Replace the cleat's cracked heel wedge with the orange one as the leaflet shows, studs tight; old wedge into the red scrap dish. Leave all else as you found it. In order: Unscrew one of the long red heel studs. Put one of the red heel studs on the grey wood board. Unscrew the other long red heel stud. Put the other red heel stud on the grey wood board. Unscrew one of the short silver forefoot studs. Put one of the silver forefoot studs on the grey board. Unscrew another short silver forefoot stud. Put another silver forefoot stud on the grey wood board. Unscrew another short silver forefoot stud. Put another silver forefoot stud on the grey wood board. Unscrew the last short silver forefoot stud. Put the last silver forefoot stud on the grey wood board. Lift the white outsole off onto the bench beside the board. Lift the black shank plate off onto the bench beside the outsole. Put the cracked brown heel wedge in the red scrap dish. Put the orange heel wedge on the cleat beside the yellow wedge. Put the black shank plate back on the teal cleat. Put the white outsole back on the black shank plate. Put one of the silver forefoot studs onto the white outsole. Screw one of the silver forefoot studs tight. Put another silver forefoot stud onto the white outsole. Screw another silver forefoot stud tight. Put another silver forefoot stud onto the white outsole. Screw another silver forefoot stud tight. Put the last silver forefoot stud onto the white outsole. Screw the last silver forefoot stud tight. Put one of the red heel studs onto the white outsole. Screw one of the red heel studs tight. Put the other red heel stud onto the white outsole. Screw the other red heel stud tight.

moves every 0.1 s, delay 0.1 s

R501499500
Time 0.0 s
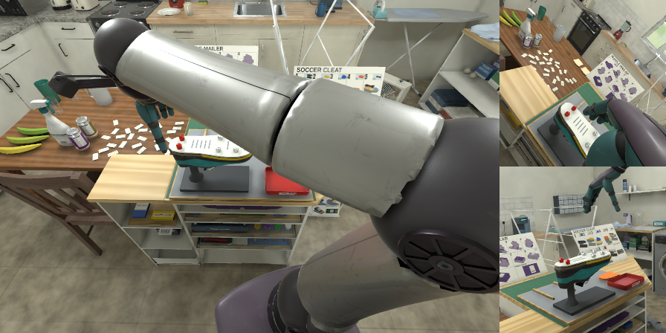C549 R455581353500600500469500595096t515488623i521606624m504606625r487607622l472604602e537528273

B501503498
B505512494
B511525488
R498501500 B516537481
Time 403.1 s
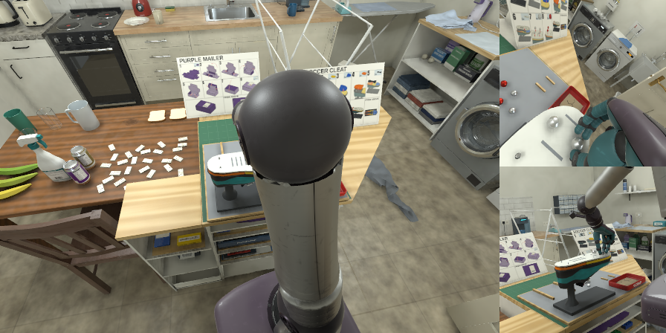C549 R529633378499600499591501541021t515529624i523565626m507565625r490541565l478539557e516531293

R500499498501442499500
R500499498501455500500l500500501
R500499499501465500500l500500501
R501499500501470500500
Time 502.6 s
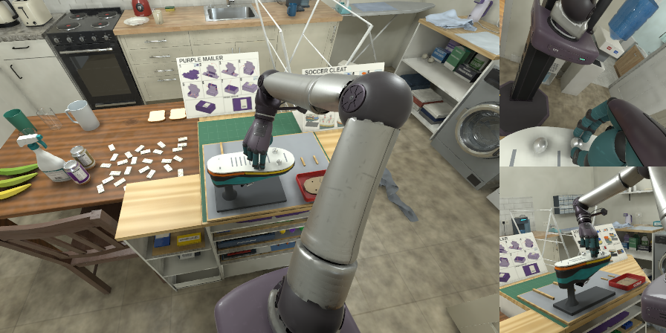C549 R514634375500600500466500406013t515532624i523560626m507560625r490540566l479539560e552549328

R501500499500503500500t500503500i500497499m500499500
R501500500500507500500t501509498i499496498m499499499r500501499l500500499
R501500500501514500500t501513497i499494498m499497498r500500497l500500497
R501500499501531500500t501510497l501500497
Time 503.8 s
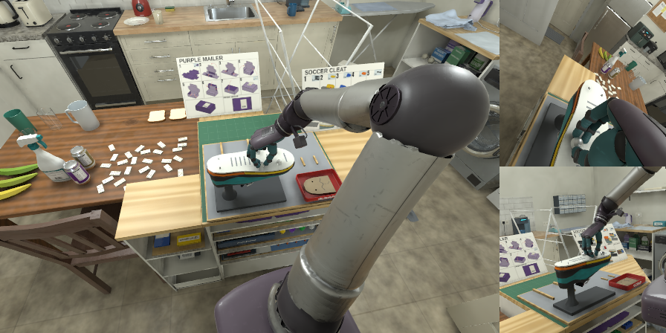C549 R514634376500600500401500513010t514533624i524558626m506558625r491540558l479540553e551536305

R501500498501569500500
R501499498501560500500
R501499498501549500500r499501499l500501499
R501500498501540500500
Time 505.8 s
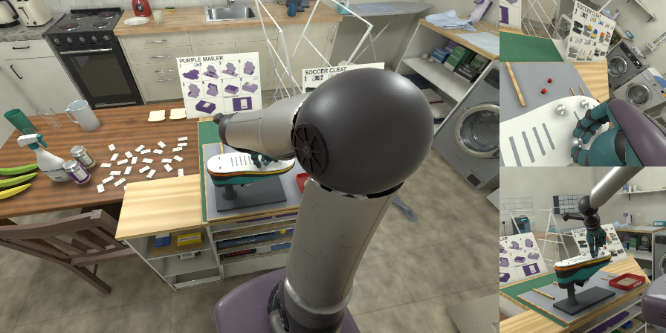C549 R515634376500600500580500561010t515533624i524559625m506558625r490543556l478542551e527530290

R500499499499571500500
R500500499499571500500
R500500499499571500500
R500501499499571500500e488523546
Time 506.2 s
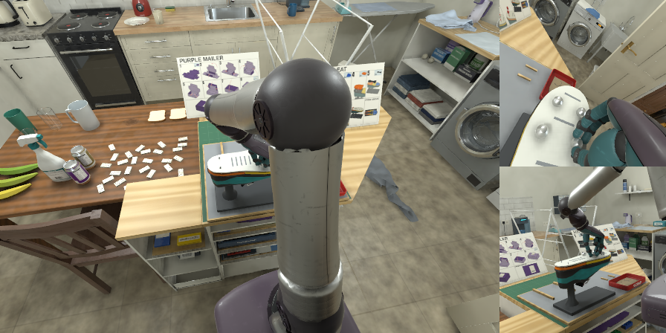C549 R515633376500600501599500486010t515533624i524558625m506557625r490543556l478542551e519535306

R500500499499569500500
R500500499499551501500
R500500499499530501500
hold
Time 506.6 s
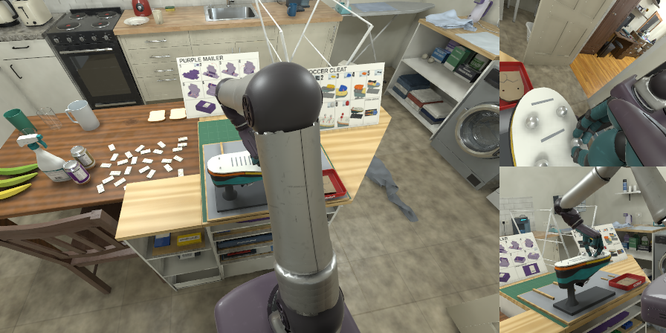C549 R514634375501600501568500427010t515533624i524558625m506558625r490543556l478542551e515541318

hold
hold
hold
R501500500t501506498i499496499m500499499
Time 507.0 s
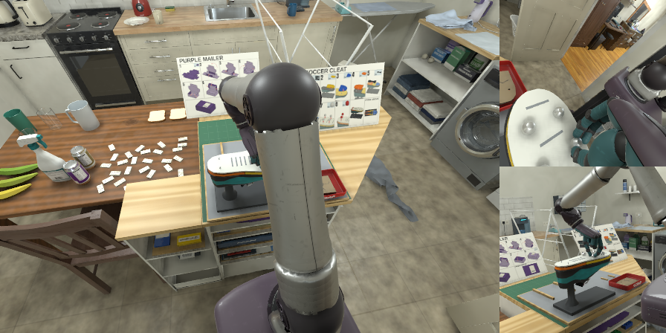C549 R514634375501600500563500422010t515533624i524558625m506557624r490543556l478542551e515542320

R501499500500499501500t500501500i500499500m500499500
R501499500500494500500t500498500i500502500m500502500
R501499500500486500500t500496500i500504500m500504500
R501499499500469500500t500496500m500504500
R501499499500451500500t500498500
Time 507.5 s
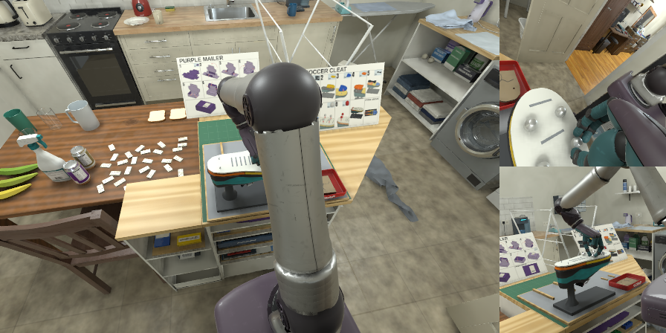C549 R514634376500600500570500428015t515531624i524561625m506560624r490543556l478542551e515542319

R501499499500438500500i500502500m500502500r500500501l500500501
R501499499500432500500i500502500m500502500r500498503l500499504
R501499499500430500500m500502500r500499503l500499503
R500499499500429499500m500502501r500498506l501498505
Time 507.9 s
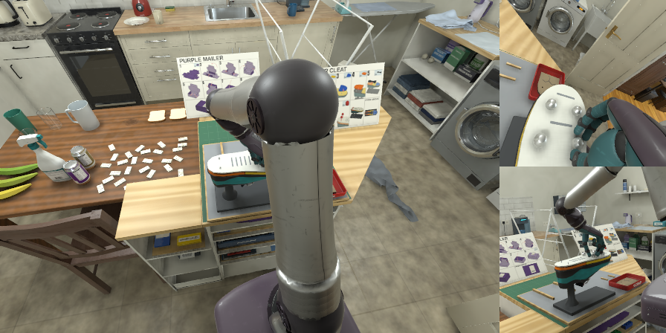C549 R515634376500600500599501486019t515529624i524564626m506563625r490542558l478541553e517537309

R500499498500429499500l500500503
R500499498500429499500r500500504l500500503
R500499498500429500500r500500502l500500502
R501499498500431500500r500500502
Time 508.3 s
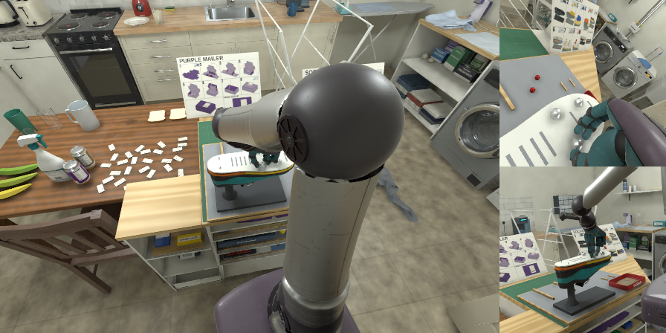C549 R514634376500600499579500561020t515529624i524564626m506565625r490541564l478540557e524531294

R501499498501442500500
R501499498501455500500r500500502l500500501
R501499499501466501500
R501499500501471501500
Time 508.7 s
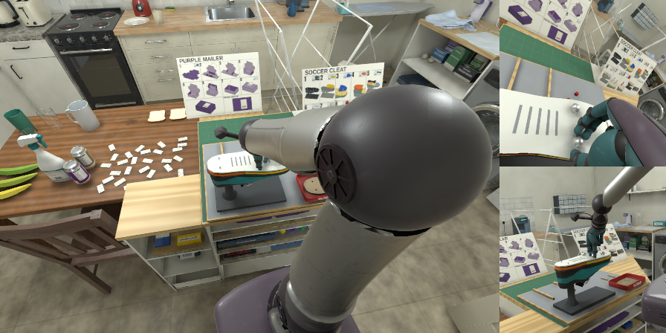C549 R514634375501600499528501596020t515529624i524564626m506565626r490541566l478540559e530529282

R502498500501472501500l501499501
R502499500501473500500r500499500
R502499500501475500500
R502499500501476500500
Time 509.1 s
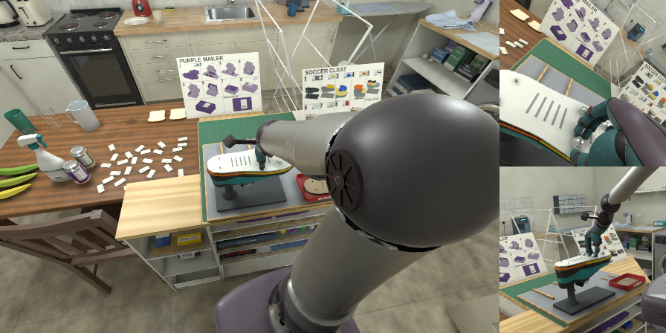C549 R514634375500600499497501600020t515529624i524564626m506565626r490540566l479539560e531528279

R501499500501477500500
R501499500501477500500
R500499500500476500500e509501508
R500499500500470500500
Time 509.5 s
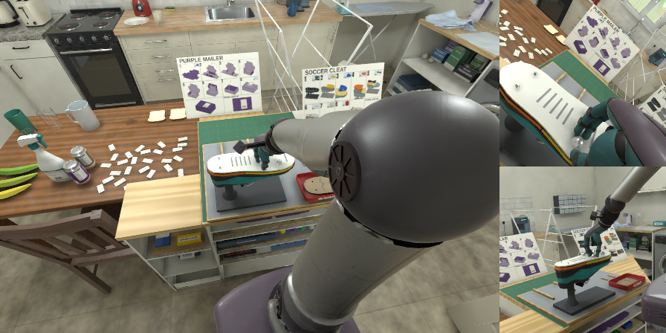C549 R514634375501600500472501596020t515529624i524564626m506565626r490540566l479539560e532528280

R500499500500462501500
R500498501501455501500e524504525
R500498501501448502500
R501499501501440501500
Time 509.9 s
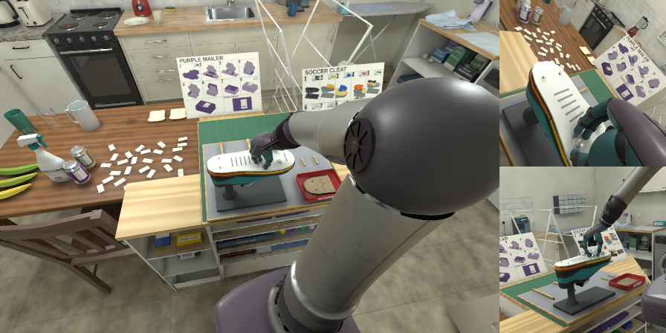C549 R514634375501600499436501577020t515529624i524564626m506565626r490540566l479539560e536529285

R501499500500434501500
R502500499500430501500
R502500499499429500500
R502501499499429500500
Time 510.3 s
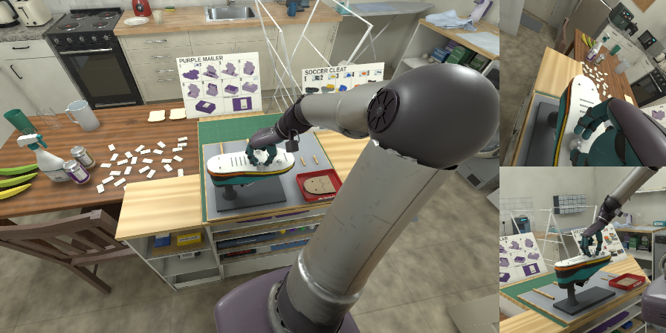C549 R514633376500600501401500514020t515529624i524564626m506565626r490540566l479539560e547533299

R502501499499429500500
R502501499499429499500
R502501499499429499500
R501500499500431499500e497529544
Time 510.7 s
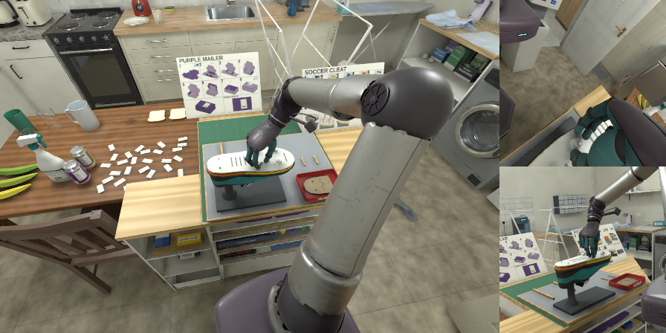C549 R514633375499600501421500439020t515529624i524564626m506565626r490540566l479539560e554542317

R501500499500447499500
hold
R501500499500486498500
hold
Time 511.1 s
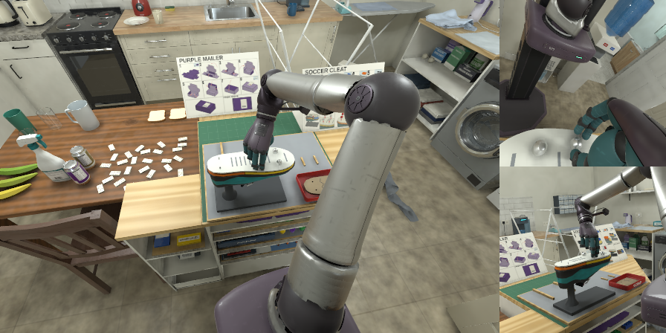C549 R514633375499600500464500407020t515529624i524564626m506565626r490540566l479539560e554549327

hold
hold
R500501499t500504500i500494500m500495500
R500501499
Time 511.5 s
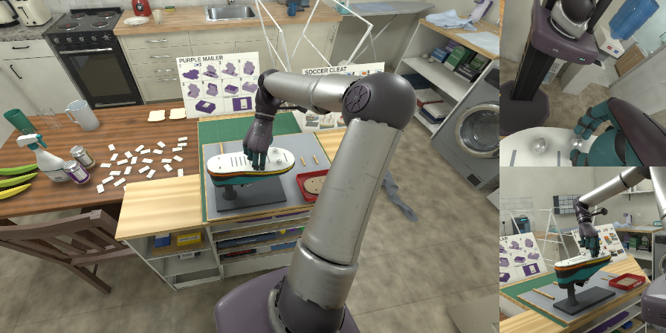C549 R514633375500600500466500406020t515529624i524564626m506565626r490540566l479539560e553550328

Ri500494500m500494500
R500501499500501500500t500499501i500494500m500494500
Rt500499500i499499500m500494500
R501500499500502500500t500503499i499497499m500499499
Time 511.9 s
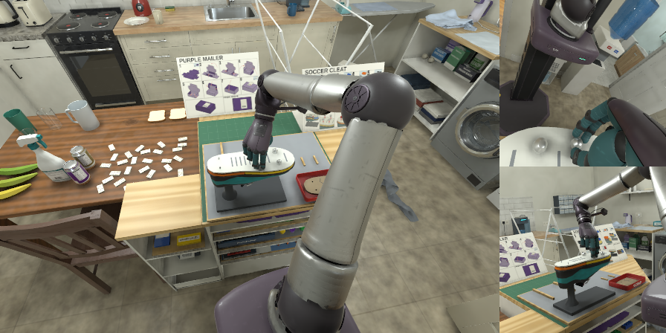C549 R514634375500600500466500406012t515531625i525558626m506558626r490540566l479539560e553550328

R501500500500507500500t501511497i498495498m500498498r500501498l500500498
R501500500500514500500t502516495i498492497m500495497r500500497
R501500500500532500500t501511497i499494498m500496498r500500497l501500497
R501499499500549500500i499493497r500500497
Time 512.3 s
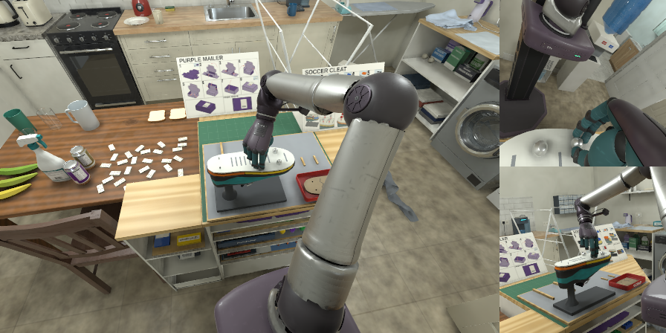C549 R514634375501600500457500410010t515533624i524558626m507558625r490540564l479539558e554549328

R501499499500562500500m499495497r500500497l501501497
R501499499501568500500t502511496r500500497
R500499499501570501500t503513496i498492498m499494497r500500497l500500498
R501499499501571501500t504515495i498492497m500494497r500500497l500500498
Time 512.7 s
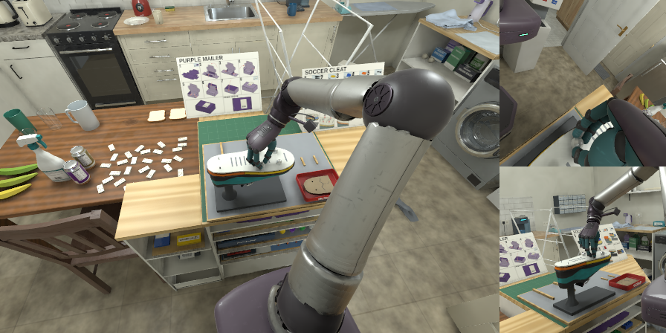C549 R514634375501600500410501456010t514533624i524558625m506558625r490540561l479540555e555543317

R501499499501571501500l500500498
R501500499500571500500r500501498l500501498
R501500499500571500500m500495498
R501500499501569500500
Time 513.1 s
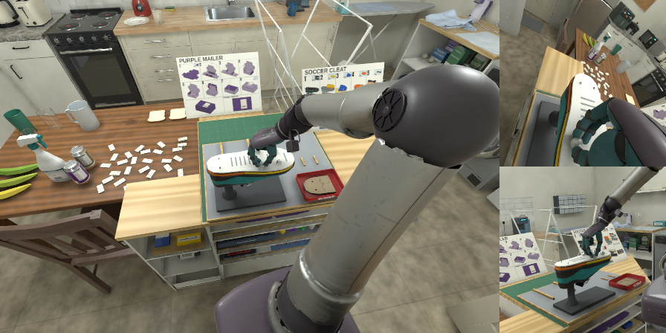C549 R514634376501600499406501533009t514533624i524558625m506557624r491540558l479540552e549534300

R501499498501559500500i498491497r499501499l500501499
R501499498501548500500
R501500498501540500500
R501500499501536500500t503514496r500501499l500501499
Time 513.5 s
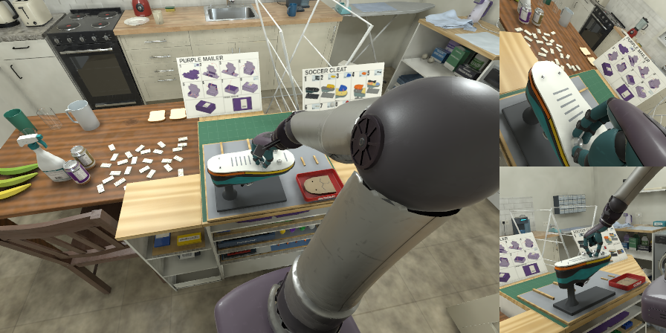C549 R515634376500600499445501584009t515534624i525558626m506558625r490541557l478541551e538529286

R500500499501531500500
R500500499501527500500
R500500499501525500500
R500500499500524500500
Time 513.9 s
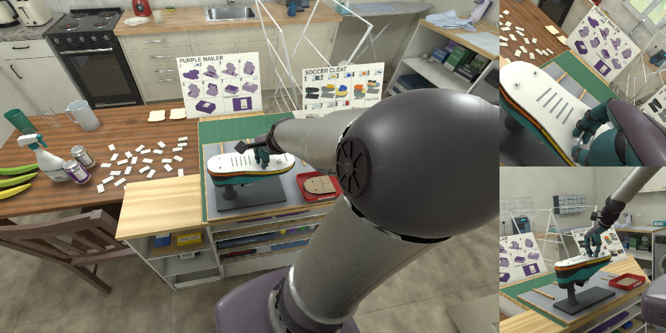C549 R515634376500600499477501597009t515534624i525559626m506558625r490542556l478542551e534528281

R500500499500523500500
R500500499500523500500
R500500499500527500500e493500502
R500500499501532500500
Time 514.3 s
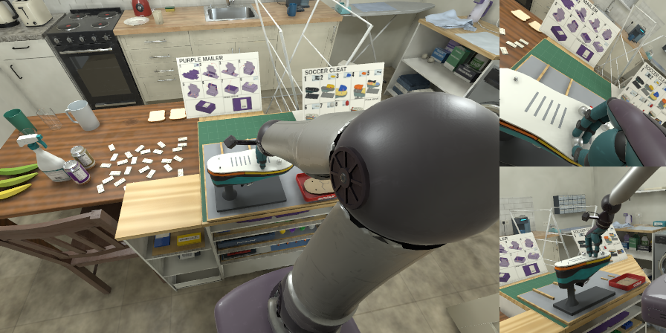C549 R514634375500600499503501600009t514534624i525559626m506558625r490542556l478542551e532528279

R500500500501536500500
R501500500501540499500
R501500500501549499500
R501500500500559499500
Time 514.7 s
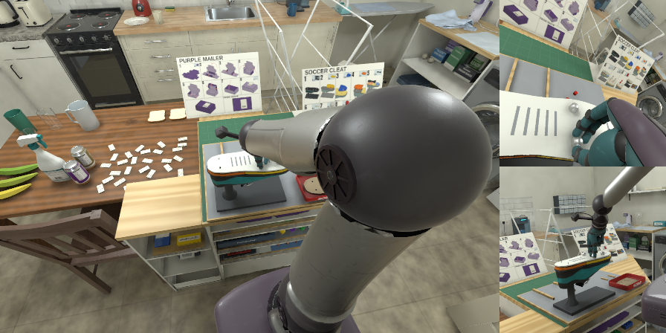C549 R514634376500600500541500591009t514534624i525559626m506558625r490542556l478542551e530528282

R500500500500566499500
R500500499500569499500
R500500499500571499500t505514495r500501499
R500500499500571500500
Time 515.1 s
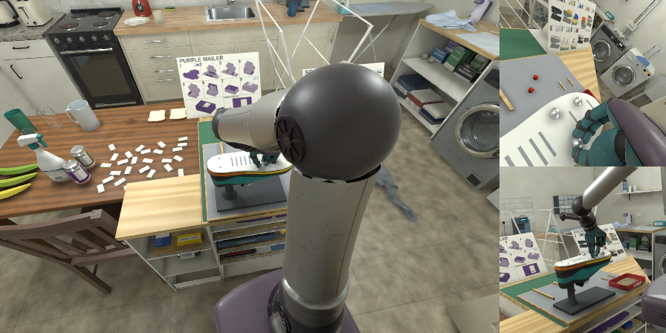C549 R515634376500600501591500542009t514534624i524558625m506558625r490542556l478542551e523531294

R500501499499571500500
R500501499499571500500
R500502498499571500500t504511497i498494498e488524546
R500503498499568501500t504505499i499498499m500497499r500500501l500499501
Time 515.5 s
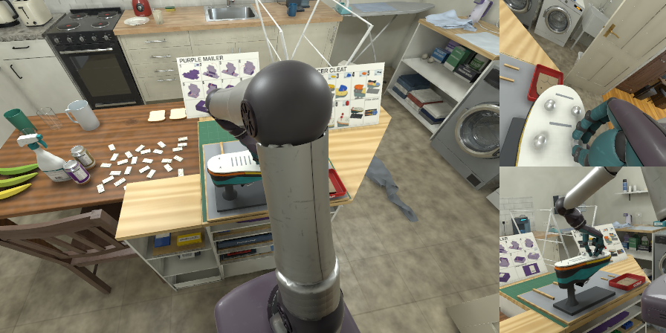C549 R515633376501600502594500465006t515535623i524555625m506558625r490543555l478542550e515537309

R500503498498549501500t503503500r500499503l501499503
R499503498498528501500
Rt501504499i500501501r500499503l501499503
hold
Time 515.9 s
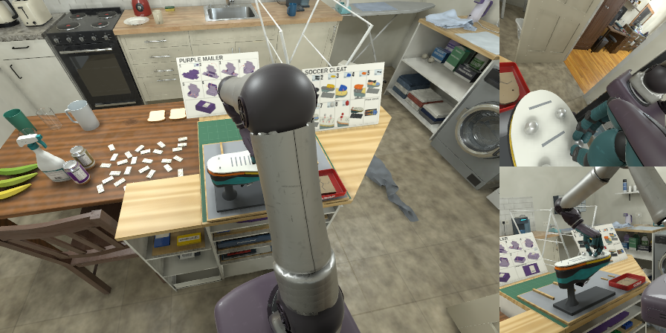C549 R515633376502600501564500423007t517534624i523554624m506559625r490542558l479541553e514542318

Rr500499502
Rt499505499
R499502498t499502499m500498499
R499500498t500500501m500499500r500501499
R499499498t500498500i500502500m500502500
Rt500496500i500504500m500505500
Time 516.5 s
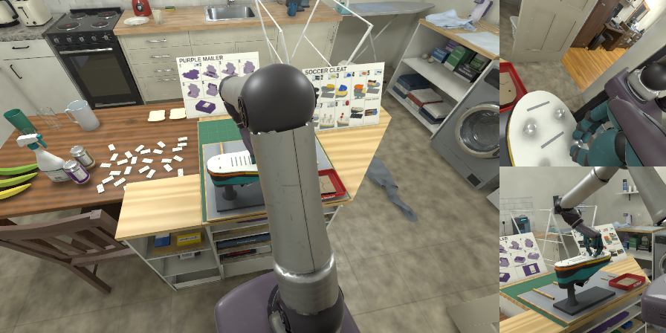C549 R515633376502600501563499422009t517533624i523556625m507559625r490541560l479540554e514542319

R499495498499498502500t499490500i501513500m500511500r500499501l500500501
R499489498500494501500t498489500i500515500m500509500r500498503l500500502
R502482503500486501500t498494500i500510500r500499505l500500503
R505478511500476500500t499499500i500503500l500500502
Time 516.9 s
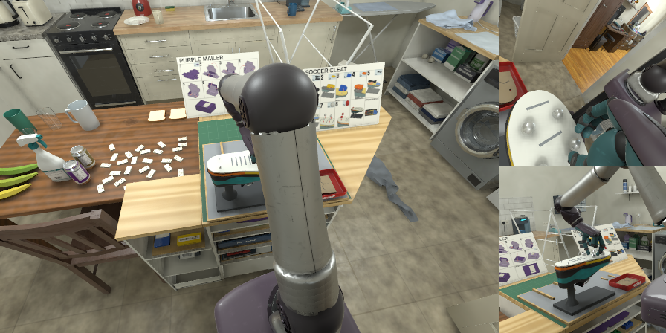C549 R514631375501600500565500424030t516524624i524569625m507569625r491540562l479540556e514542318

R511481525500465500500i500499500r500500502l500500502
R517488540500454500500r500500502
R522494551500447500500
R525497558500442500500l500499501
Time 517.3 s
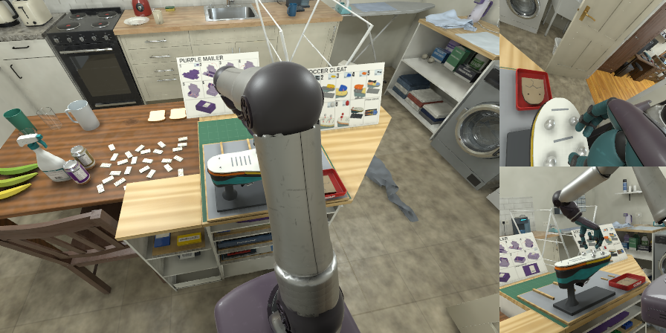C549 R518626384500600500590500456030t516524624i524569625m507570625r491540565l478540558e515540316

R527498561500439500500
R527499562500438499500e521497501
R527500563501437499500l501500501
R527500563501437500500
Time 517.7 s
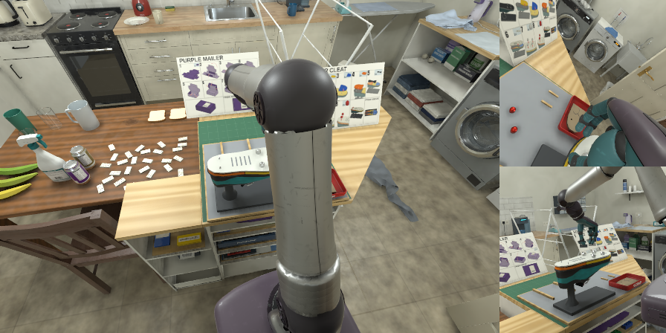C549 R526626404500600499598501521030t516524624i524569625m507570625r491540566l478539559e519540316

R527503562501437500500
R526507560501438500500
R525518557502438500500
R524531554502439501500
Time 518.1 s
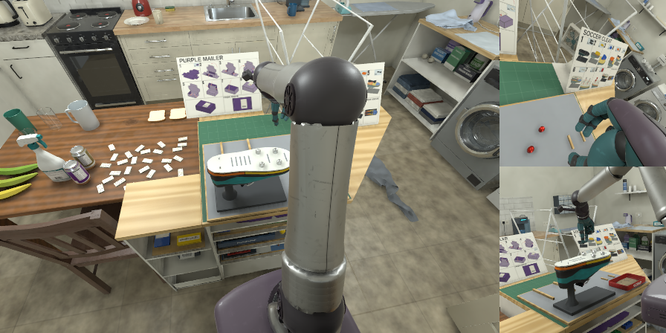C549 R534627424500600497561502579030t516524624i524569625m507570625r491540566l479539560e529540320

R522547545502444501500e575538537
R518561533503453501500e575547536
R512572519503462502500
R506578509502470502500
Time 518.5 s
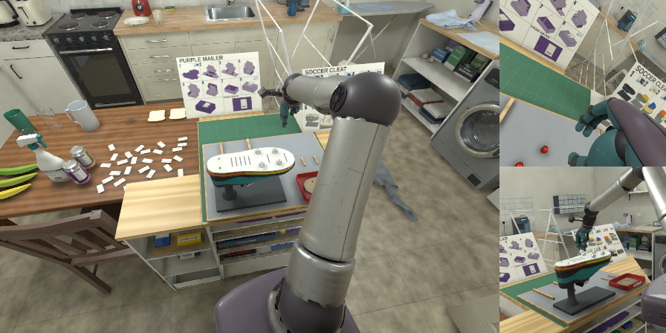C549 R540643438502600498504502600030t516524624i524569625m507570625r491540566l479539560e549551330

R502578502502477502500
R501572500501482501500
R500559498501487501500
R500544498
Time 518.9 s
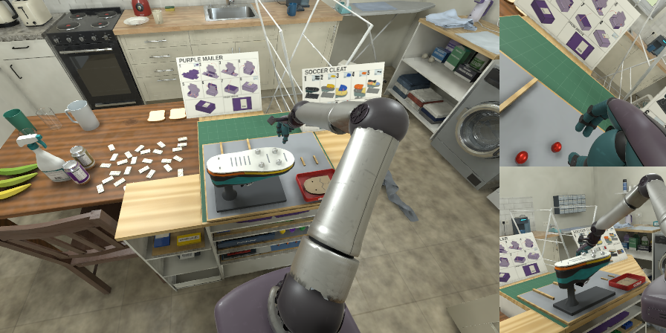C549 R541668440501600499478501598030t516524624i524569625m507570625r491540566l479539560e565567339

R500528498
hold
R499506499
hold
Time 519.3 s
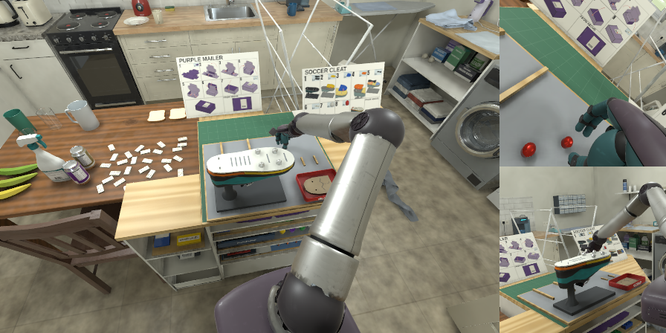C549 R541677440500600500473500596030t516524624i524569625m507570625r491540566l479539560e569575343

hold
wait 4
R499498498
hold
R499499499
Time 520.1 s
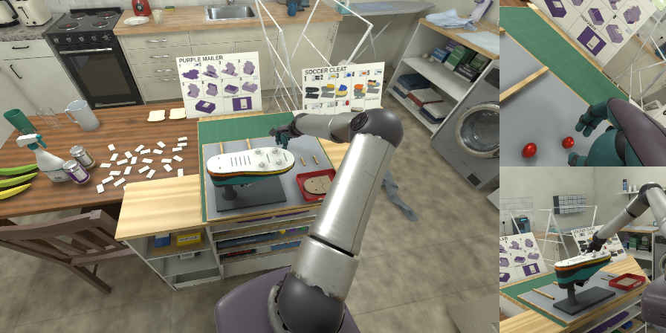C549 R540677440500600500474500596030t516524624i524569625m507570625r491540566l479539560e569576343

hold
hold
hold
R498503499t499501500
R497508500t500505499i500498500m500498499r499500499l500500499
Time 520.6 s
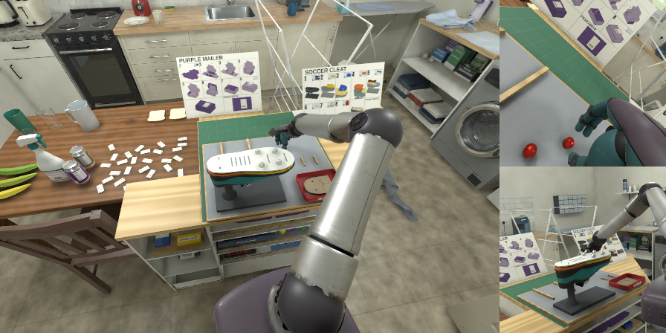C549 R540677440500600500473500596030t516524624i524569625m507570625r491540566l479539560e568576343

R497514500t499500500i500501500m499500500r499500500l500499500
R498517500t500506499i500498500m500497500r500500499l500500499
R499516499t500498500i500499500m500500501r500500501l500500501
R499512499i500499500
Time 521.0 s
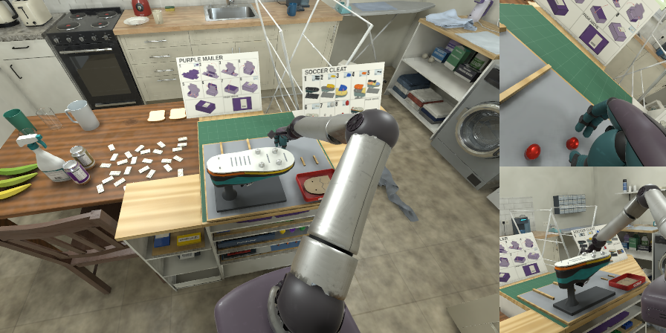C549 R539681440500600500473500596027t515527624i524569625m506569625r490540566l479539559e568578345

R500507499
hold
hold
Rl500500499
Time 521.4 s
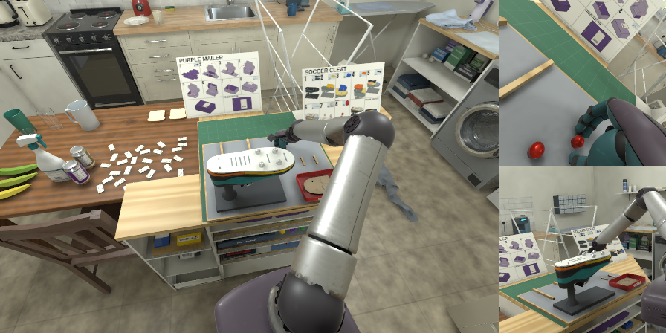C549 R539684440500600500474500596028t515525624i524568625m506568626r490540567l479539560e567579346

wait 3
Rt500504500i500496500m500495499
Rm500495500
Ri500495500m500495500
Rt500503500i500495500m500495500
Rt500503501i500495500m500495500
